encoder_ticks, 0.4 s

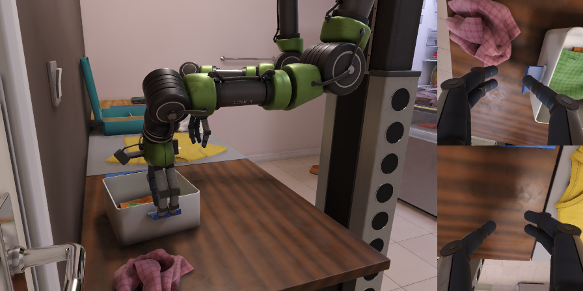R joints 22 -13 103 35 -111 64, 342 -264 122, 0 0 -100, 19 -98 0, 42, tips 0 -30 146, 12 29 147, -12 29 147. L joints 3 12 77 36 -85 96, 547 187 123, -2 7 -100, 18 -98 -7, 37, tips 0 28 145, 12 -26 146, -12 -26 146. Torso joints 793. Base. Camera 627 792 425, -31 -91 -28, -95 32 1
2301,1903,3223,2448,783,2771,42,0,-30,146,12,29,147,-12,29,147,2077,2185,2922,2456,1086,3140,37,0,28,145,12,-26,146,-12,-26,146,793,0,0,2048

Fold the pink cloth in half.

2301,1902,3223,2447,783,2771,43,0,-31,146,12,29,147,-12,30,147,2220,2215,2824,2499,1058,2986,37,0,28,146,12,-27,147,-12,-26,146,793,0,0,2048
